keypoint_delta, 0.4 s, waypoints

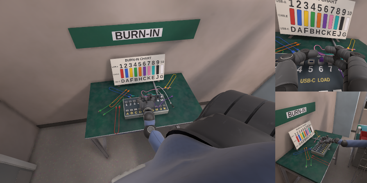R 66 844 652, -4 32 95, 100 -7 6, 16, tips 0 -20 159, 15 20 160, -15 18 160. Base. Head -35 50. Camera 952, 0 77 64, 100 0 0

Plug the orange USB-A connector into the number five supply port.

R495503504503496502503496501t500500500i500500500m500500501 B500500500 E501500
